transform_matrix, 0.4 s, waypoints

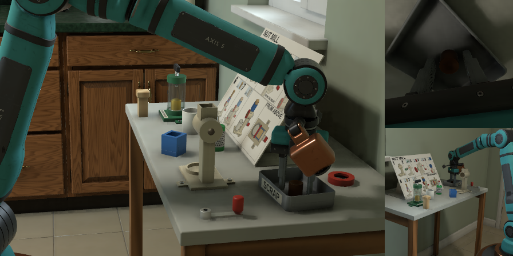R 768 -27 25, 0 0 -100, 98 -22 0, 46. Camera 624 -1289 541, -6 95 -30, 100 7 3
matrix: 0.217 0.976 -0.001 0.768 0.976 -0.217 0.000 -0.027 0.000 -0.001 -1.000 0.025; gripper: 0.046

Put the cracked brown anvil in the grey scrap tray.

matrix: 0.217 0.976 0.000 0.768 0.976 -0.217 0.000 -0.027 0.000 0.000 -1.000 0.105
